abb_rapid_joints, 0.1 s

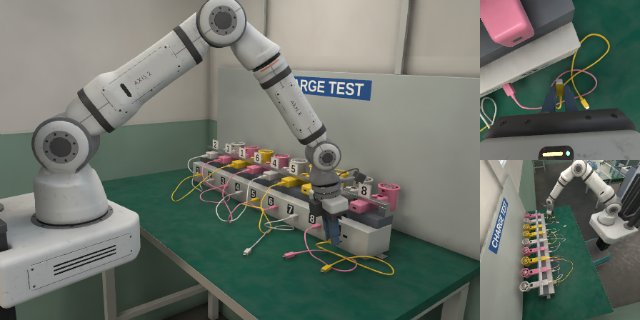R joints 38 46 98 5 23 -12, 542 -365 52, 18 -10 -98, -50 -87 0, 15. Torso joints 533. Base. Camera -308 -822 472, 72 66 -23, 68 -73 2
MoveAbsJ [37.8,46.5,98.5,4.8,23.5,-12.3], vmax, fine, tool0;
g_MoveTo 14.9;
Set_torso [533.4];
Set_base [0.0,0.0,0.0];

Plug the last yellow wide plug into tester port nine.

MoveAbsJ [37.9,47.7,95.9,10.6,25.9,-31.1], vmax, fine, tool0;
g_MoveTo 0.3;
Set_base [0.1,0.0,0.0];
